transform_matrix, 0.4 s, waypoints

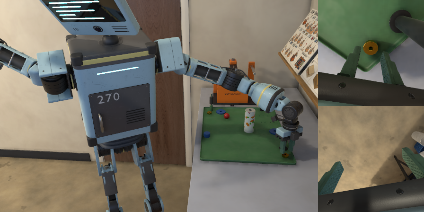R 126 -498 1234, 0 1 -100, 97 26 1, 110. L 341 703 827, 0 0 -100, -1 100 0, 38. Base. Camera 1224 -190 1627, -86 27 -43, 33 94 -7
right matrix: -0.257 0.966 0.004 0.126 0.966 0.257 0.008 -0.498 0.007 0.006 -1.000 1.234; gripper: 0.110
left matrix: -1.000 -0.006 -0.004 0.341 -0.006 1.000 -0.001 0.703 0.004 -0.001 -1.000 0.827; gripper: 0.038
base: 0.000 0.000 0.000

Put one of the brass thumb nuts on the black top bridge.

right matrix: -0.257 0.966 0.005 0.126 0.966 0.257 0.007 -0.498 0.005 0.006 -1.000 1.234
left matrix: -1.000 -0.005 -0.004 0.340 -0.005 1.000 -0.001 0.702 0.004 -0.001 -1.000 0.799
